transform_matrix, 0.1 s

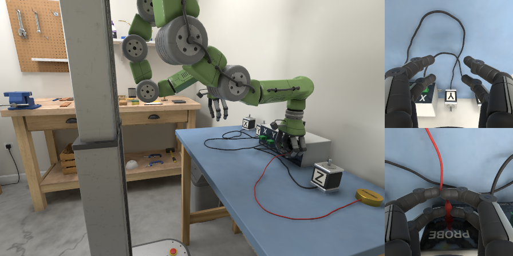R 547 -123 40, 0 0 -100, 2 100 0, 0, tips 18 -19 133, 18 -4 127, -18 9 133, -18 -12 134. L 383 169 136, 20 -2 -98, 3 100 -1, 46, tips 19 31 146, 18 -31 146, -18 -31 147, -18 31 147. Base. Camera -14 -683 350, 28 92 -29, 96 -29 2
right matrix: -1.000 0.019 -0.003 0.547 0.019 1.000 0.002 -0.123 0.003 0.002 -1.000 0.040; gripper: 0.000; thumb: 0.018 -0.019 0.133; index: 0.018 -0.004 0.127; middle: -0.018 0.009 0.133; ring: -0.018 -0.012 0.134
left matrix: -0.979 0.031 0.203 0.383 0.028 0.999 -0.019 0.169 -0.203 -0.013 -0.979 0.136; gripper: 0.046; thumb: 0.019 0.031 0.146; index: 0.018 -0.031 0.146; middle: -0.018 -0.031 0.147; ring: -0.018 0.031 0.147
base: 0.000 0.000 0.000

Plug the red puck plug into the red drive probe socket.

right matrix: -1.000 0.018 -0.011 0.544 0.018 1.000 0.001 -0.124 0.011 0.000 -1.000 0.035; gripper: 0.030; thumb: 0.019 -0.020 0.130; index: 0.018 0.029 0.130; middle: -0.018 0.024 0.130; ring: -0.018 -0.023 0.130
left matrix: -0.979 0.031 0.203 0.384 0.028 0.999 -0.019 0.169 -0.203 -0.013 -0.979 0.136; thumb: 0.019 0.032 0.146
